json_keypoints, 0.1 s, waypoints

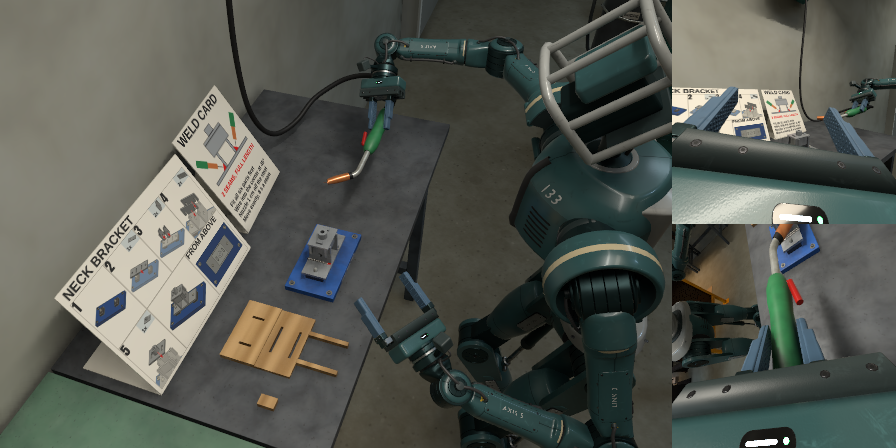R 453 -399 164, 2 79 -62, 91 -27 -31, 32. L 402 185 223, 63 -66 41, -65 -74 -20, 110. Base. Camera 386 867 1117, 10 -68 -72, -99 -12 -2
{"right": {"points": [451.3, -493.1, 238.1, 429.6, -391.6, 172.4, 477.2, -405.6, 155.9]}, "left": {"points": [326.6, 264.4, 174.5, 360.0, 136.9, 210.2, 443.9, 232.6, 236.8]}, "base": [0.0, 0.0, 0.000]}

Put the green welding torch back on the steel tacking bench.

{"right": {"points": [456.6, -528.1, 205.4, 432.3, -431.7, 135.0, 473.1, -437.5, 125.6]}, "left": {"points": [326.2, 264.8, 174.9, 359.2, 137.5, 211.0, 443.2, 233.1, 237.4]}, "base": [0.0, 0.2, 0.000]}
